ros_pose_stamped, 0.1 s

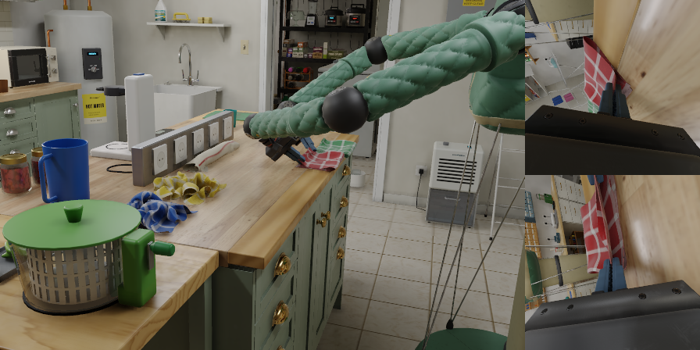R 713 -59 938, -64 51 -58, 67 0 -74, 3. L 714 102 937, -66 -45 -60, 67 -1 -74, 3. Base. Camera 272 1827 1400, 31 -91 -28, -94 -33 2
right_pose: {position: {x: 0.7126, y: -0.0592, z: 0.9382}, orientation: {x: -0.700, y: -0.547, z: 0.106, w: 0.447}}
right_gripper: {position: 0.0031}
left_pose: {position: {x: 0.7144, y: 0.1022, z: 0.9373}, orientation: {x: -0.564, y: -0.693, z: 0.430, w: 0.127}}
left_gripper: {position: 0.0027}
base: {forward: 0.0000, left: 0.0000, turn_left: 0.000}

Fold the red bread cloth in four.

right_pose: {position: {x: 0.7128, y: -0.0617, z: 0.9393}, orientation: {x: -0.701, y: -0.546, z: 0.109, w: 0.445}}
right_gripper: {position: 0.0028}
left_pose: {position: {x: 0.7152, y: 0.1042, z: 0.9381}, orientation: {x: -0.563, y: -0.695, z: 0.428, w: 0.130}}
left_gripper: {position: 0.0177}
base: {forward: 0.0000, left: -0.0001, turn_left: 0.000}
